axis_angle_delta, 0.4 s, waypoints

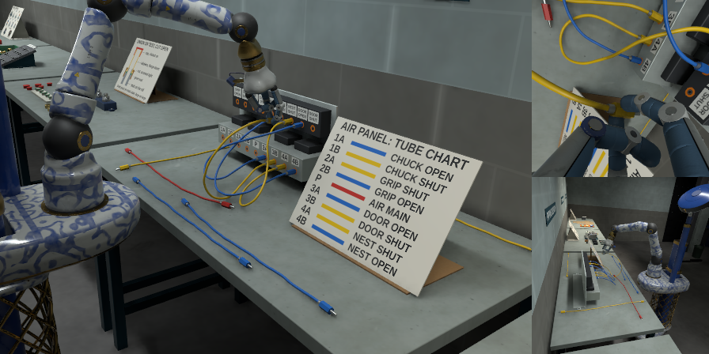R 548 -149 244, 32 -5 -94, 93 -14 33, 19, tips 0 29 101, 11 2 144, -12 1 144. Base. Camera -276 -1269 609, 55 76 -36, 81 -58 2

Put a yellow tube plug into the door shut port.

position: 9.2 1.8 -2.9; rotation: 0.01 0.25 0.97 9.3; gripper: 1.6; thumb: 0.0 0.0 0.0; index: -2.2 -0.2 -1.2; middle: 2.2 -0.1 -1.2
base: 0.0 0.0 0.0
